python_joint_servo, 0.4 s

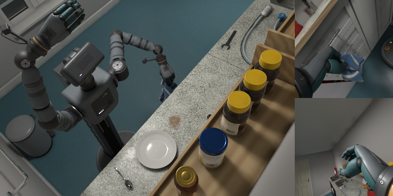R joints 149 17 -38 55 -72 57 -114, 163 29 1636, -22 97 -13, 67 25 70, 40, tips 15 19 124, 21 74 126, 4 74 125, -13 76 122, -27 77 109. L joints 89 141 -115 113 121 -49 -75, 151 432 798, 1 -1 -100, -90 43 -1, 0, tips 19 -51 119, 16 -64 127, 4 -47 122, -13 -50 122, -28 -52 109. Torso joints 662. Camera 866 -317 2136, -45 36 -82, 76 64 -14
right.servo_j([2.603, 0.305, -0.667, 0.963, -1.260, 1.001, -1.983])
right.gripper.move(0.040)
right.move_thumb(0.015, 0.019, 0.124)
right.move_index(0.021, 0.074, 0.126)
right.move_middle(0.004, 0.074, 0.125)
right.move_ring(-0.013, 0.076, 0.122)
right.move_little(-0.027, 0.077, 0.109)
left.servo_j([1.552, 2.459, -2.001, 1.965, 2.104, -0.849, -1.302])
left.gripper.move(0.000)
left.move_thumb(0.019, -0.051, 0.119)
left.move_index(0.016, -0.064, 0.127)
left.move_middle(0.004, -0.047, 0.122)
left.move_ring(-0.013, -0.050, 0.122)
left.move_little(-0.028, -0.052, 0.109)
torso.move(0.662)

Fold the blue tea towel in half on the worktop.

right.servo_j([2.582, 0.325, -0.669, 1.017, -1.267, 0.988, -1.954])
right.gripper.move(0.041)
right.move_index(0.021, 0.074, 0.125)
right.move_ring(-0.013, 0.075, 0.122)
left.servo_j([1.563, 2.454, -2.024, 1.956, 2.099, -0.839, -1.311])
left.move_thumb(0.020, -0.073, 0.106)
left.move_index(0.020, -0.036, 0.116)
left.move_middle(0.005, -0.046, 0.121)
left.move_ring(-0.013, -0.051, 0.122)
left.move_little(-0.028, -0.053, 0.109)
torso.move(0.705)
